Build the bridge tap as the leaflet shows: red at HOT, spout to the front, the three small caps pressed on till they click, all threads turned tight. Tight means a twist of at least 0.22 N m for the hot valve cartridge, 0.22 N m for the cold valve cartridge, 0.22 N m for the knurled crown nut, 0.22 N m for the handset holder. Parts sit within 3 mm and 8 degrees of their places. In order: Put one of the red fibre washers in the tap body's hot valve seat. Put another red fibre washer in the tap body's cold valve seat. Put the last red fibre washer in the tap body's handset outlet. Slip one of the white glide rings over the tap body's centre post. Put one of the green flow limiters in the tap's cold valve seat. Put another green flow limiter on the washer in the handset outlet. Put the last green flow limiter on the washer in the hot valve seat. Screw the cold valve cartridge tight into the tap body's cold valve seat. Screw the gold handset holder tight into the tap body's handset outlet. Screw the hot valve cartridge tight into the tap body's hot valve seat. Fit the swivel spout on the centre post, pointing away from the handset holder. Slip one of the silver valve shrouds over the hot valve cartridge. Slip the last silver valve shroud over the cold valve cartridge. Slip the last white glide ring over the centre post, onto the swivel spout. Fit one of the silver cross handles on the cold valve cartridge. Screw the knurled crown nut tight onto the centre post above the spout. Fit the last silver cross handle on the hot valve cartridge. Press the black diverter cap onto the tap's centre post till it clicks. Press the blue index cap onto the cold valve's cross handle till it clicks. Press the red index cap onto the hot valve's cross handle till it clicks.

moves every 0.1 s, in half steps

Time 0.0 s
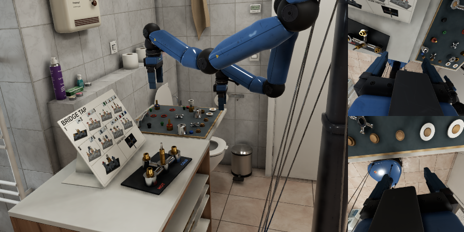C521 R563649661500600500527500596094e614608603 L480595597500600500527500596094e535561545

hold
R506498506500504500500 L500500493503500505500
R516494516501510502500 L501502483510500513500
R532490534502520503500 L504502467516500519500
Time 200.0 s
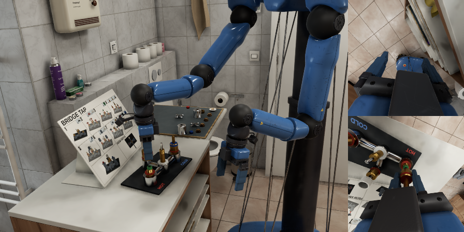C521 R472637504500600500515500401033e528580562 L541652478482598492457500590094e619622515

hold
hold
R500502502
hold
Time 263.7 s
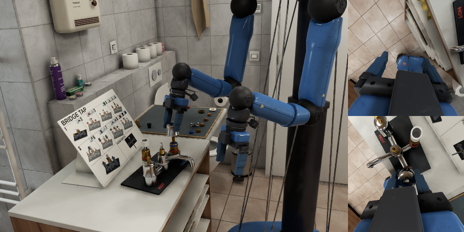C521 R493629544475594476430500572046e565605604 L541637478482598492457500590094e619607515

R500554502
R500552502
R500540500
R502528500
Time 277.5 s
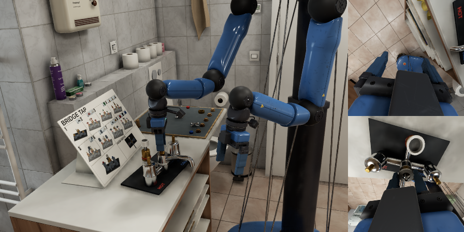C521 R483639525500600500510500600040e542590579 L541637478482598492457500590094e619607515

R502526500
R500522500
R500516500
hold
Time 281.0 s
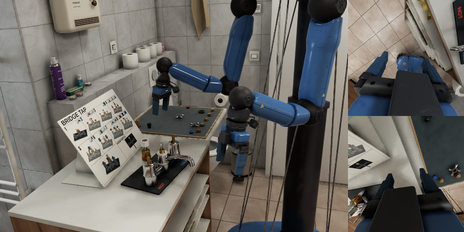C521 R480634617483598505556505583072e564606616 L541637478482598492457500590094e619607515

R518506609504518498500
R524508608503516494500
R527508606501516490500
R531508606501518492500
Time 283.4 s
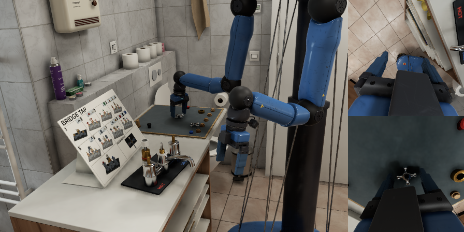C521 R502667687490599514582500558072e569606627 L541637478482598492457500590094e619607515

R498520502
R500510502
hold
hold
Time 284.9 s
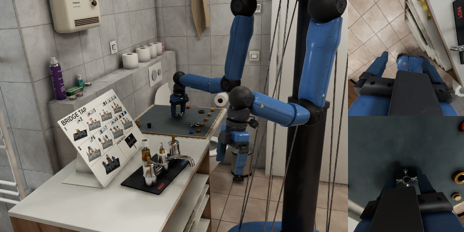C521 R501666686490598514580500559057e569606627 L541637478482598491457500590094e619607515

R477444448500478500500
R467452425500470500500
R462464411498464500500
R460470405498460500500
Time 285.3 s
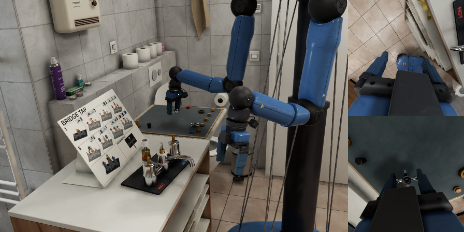C521 R494656669487598512564500577057e570607623 L541637478482598491457500590094e619607515

R461474403498458500500
R467474400498458500500
R471474398498458500500
R475472398500458500500
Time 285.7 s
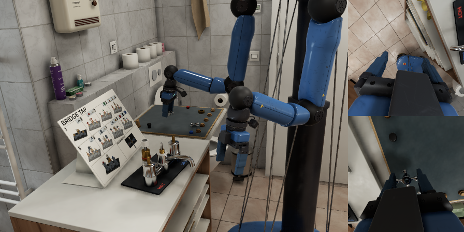C521 R487650647484598507536499593057e571607620 L541637478482598491457500590094e619607515

R479472395500458500500
R481472395498458500500
R485472395498458500500
R489472395498456500500
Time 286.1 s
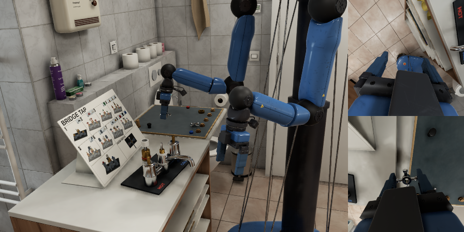C521 R483644624483598502505499600057e570607618 L541637478482598491457500590094e619607515

R493472396498456500500
R497472396498458500500
R501472394498458500500
R505472393498456500500
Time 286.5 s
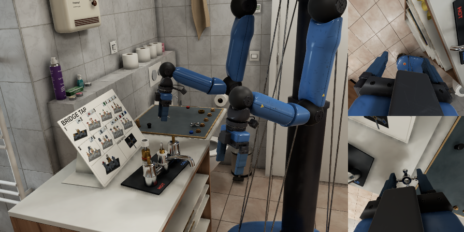C521 R483638601483598496473500596057e568607615 L541637478482598491457500590094e619607515

R509472395500456500500
R511472395500458500500
R513470394498458500500
R515470396496458502500
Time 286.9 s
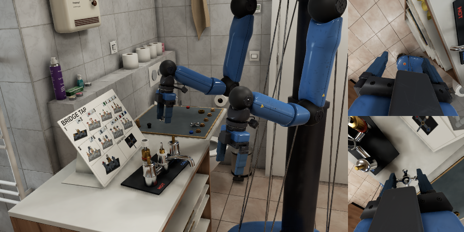C521 R485632578485598490443499582057e564606610 L541637478482598491457500590094e619607515

R519472396495458506500
R521472396495460508500
R523474398495460508500
R524480402497460506500
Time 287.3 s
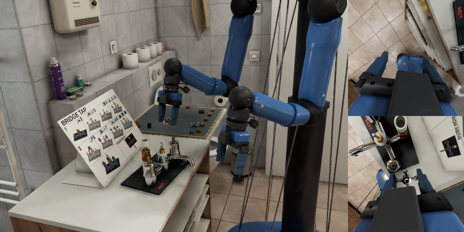C521 R490626555483597483421497561057e561605605 L541637478482598491457500590094e619607515

R524490412500464500500
R519504440503476492500
R511516469507488487500
R505512490505494492500
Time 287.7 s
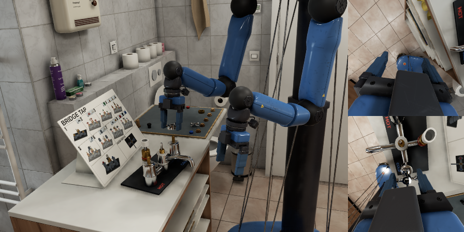C521 R494628544491598484412500548057e557603598 L541637478482598492457500590094e619607515

hold
hold
hold
hold
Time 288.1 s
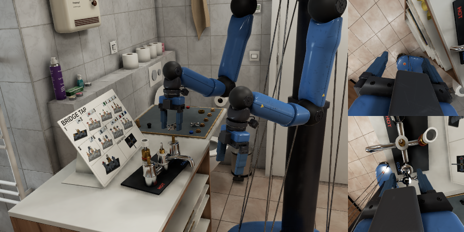C521 R494628544492598484412500547057e557602598 L541637478482598491457500590094e619607515

R500500500
R500508500
R500518500502502500500
R500526500500504500500
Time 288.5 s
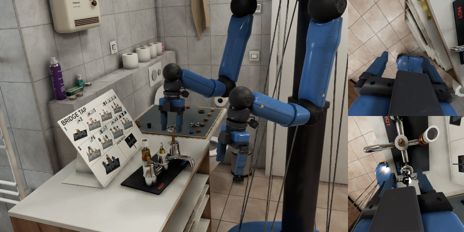C521 R494630544492599485412500548057e557603598 L540637478482598492457500590094e619607515

R500530500
R500528500500502500500
R500522500
R500522500
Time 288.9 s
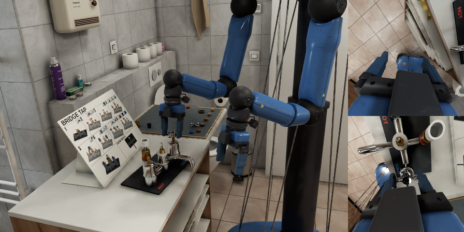C521 R494636544492598485413500549057e559603599 L541637478482598492457500590094e619607515

R500528500
R500528500
R500520500
R500510500
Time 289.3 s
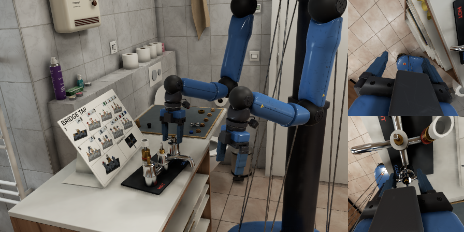C521 R494642544492598485413500549057e560604600 L541637478482598492457500590094e619607515

hold
hold
R500500500500500500513
hold
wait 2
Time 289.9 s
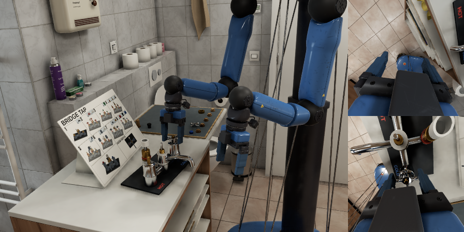C521 R494642544491598485413500549070e560604600 L541637478482598492457500590094e619607515

hold
hold
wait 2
R500484500
R500468504
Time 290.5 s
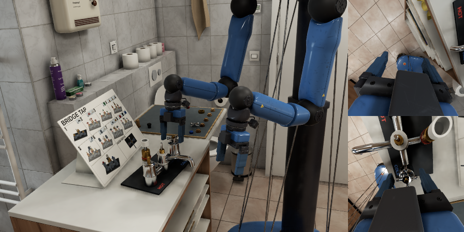C521 R494639544492598485413500549070e560604600 L541637478482598492457500590094e619607515

R498458518500502500500
R493458539502506500500
R488472569502512500500
R484488596502516498481
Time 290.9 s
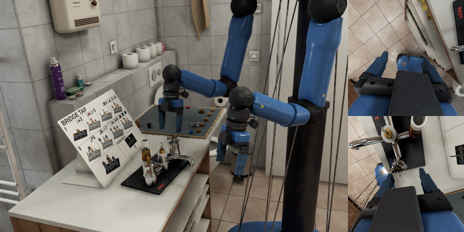C521 R492632555491599486416500555070e560604602 L541637478482598492457500590094e619607515

R483500608504516498500
R481506608504516498500
R483510608502518500500
R485510608502518502500
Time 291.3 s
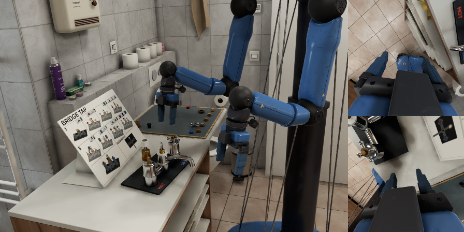C521 R488634579490599488424500565051e563606610 L540637478482598492457500590094e619607515

R487510608503518506500
R489508609501518510500
R496508611503518508500
R502510610504518504500
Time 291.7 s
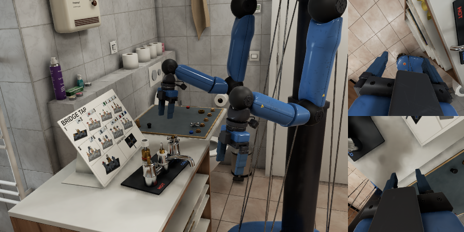C521 R487635603484598491434496575051e569607615 L541637478482598492457500590094e619607515

R506510610504520500500
R510510610504520498500
R514510609506520497500
R520510609506520497500
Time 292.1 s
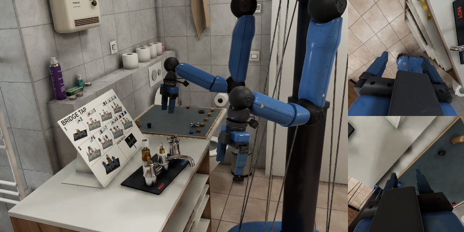C521 R489637627484599495446495584051e572607618 L540637478482598492457500590094e619607515

R525510608506518497500
R531510606504518496500
R537510603504520496500
R541508603504520496500
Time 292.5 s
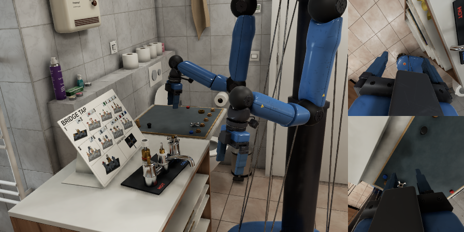C521 R496639650486599499458495591051e573607620 L541637478482598492457500590094e619607515

R547510600504518496500
R551510598506518495500
R556510593506518495500
R562508591504518496500
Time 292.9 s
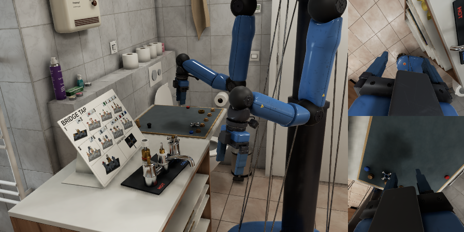C521 R508641671490599503471494595051e574607622 L541637478482598492457500590094e619607515

R568508588501518494500
R572510584499518490500
R575510580495518488500
R577510576493518489500
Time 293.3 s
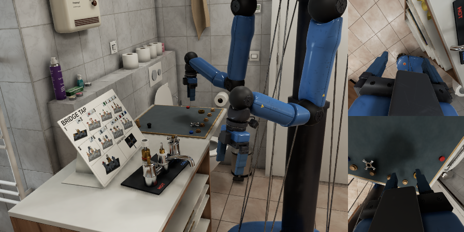C521 R524643689496600501484498599051e573607627 L541637478482598492457500590094e619607515

R577516572495516490500
R570522564499514494500
R548526544
R524524524502504498500
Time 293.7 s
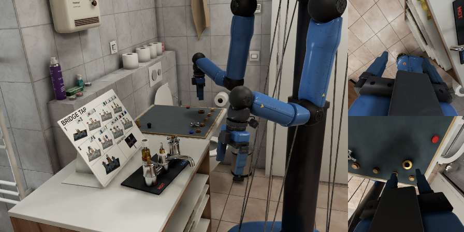C521 R537648700500600500492500600051e574606631 L541636478482598492457500590094e619607515

R509516509
hold
hold
hold
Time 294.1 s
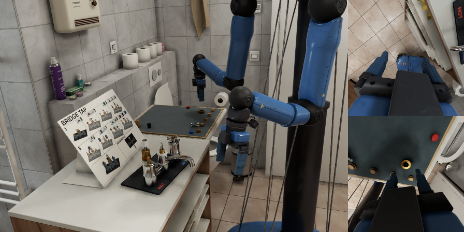C521 R537650701500600500492500600051e574606632 L540637478482598492457500590094e619607515

hold
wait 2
R500514500
R500534500
R500558500
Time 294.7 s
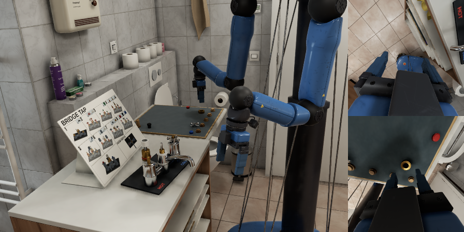C521 R537653701500600500492500600051e574606631 L541637478482598492457500590094e619607515

R500574500
R500566500
R500548500
R500532502
